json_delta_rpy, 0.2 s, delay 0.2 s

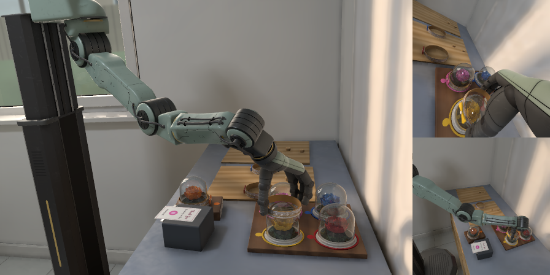R 726 -297 115, 0 0 -100, 70 71 0, 96, tips 20 -1 149, 27 113 150, 5 114 150, -16 109 145. Base. Camera 750 -1186 550, -22 94 -27, 97 21 -8

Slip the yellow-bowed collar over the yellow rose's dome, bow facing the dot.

{"arm": {"position": {"x": 0.2, "y": -0.2, "z": -17.8}, "grip": 0.82}}
